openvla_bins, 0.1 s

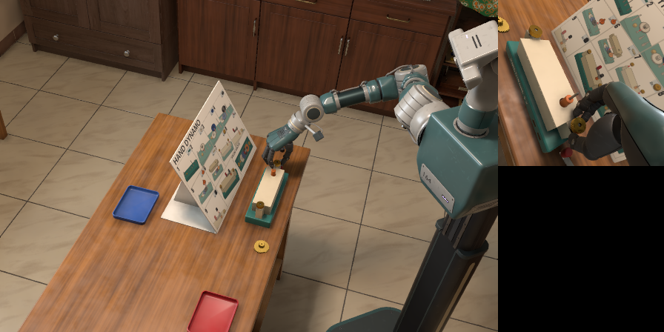R 96 -13 2006, -5 71 71, -94 21 -28, 25, tips 15 27 124, 24 67 126, 6 67 125, -10 41 59, -21 41 54. Base. Camera 1481, 6 -71 -70

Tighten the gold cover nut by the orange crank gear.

127 128 127 128 122 123 64 128 128 128 128 128 128 128 128 128 128 128 128 128 128 128 128 128 128
